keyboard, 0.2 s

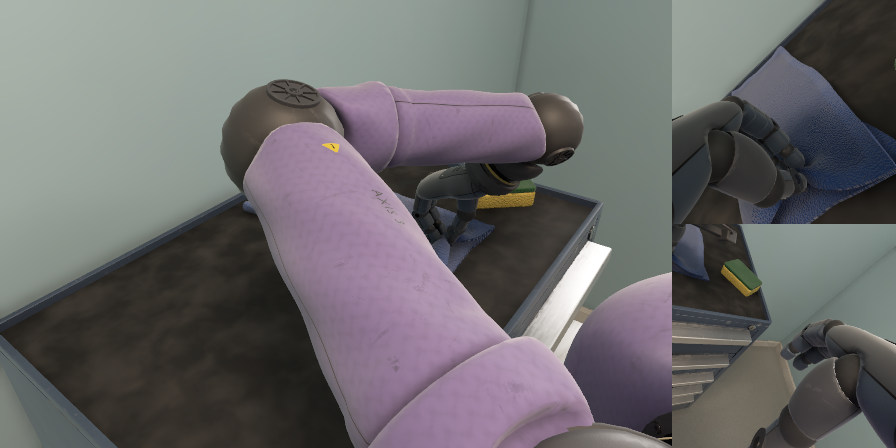R 441 246 426, 0 100 0, -11 0 99, 83, tips 17 -11 104, 26 92 107, 7 92 107. L 128 380 581, -4 100 3, 82 5 -58, 2, tips 19 -28 107, 26 -45 107, 7 -45 107. Camera 407, -1 53 85, 100 2 0

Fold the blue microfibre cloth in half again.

L> f2 x2
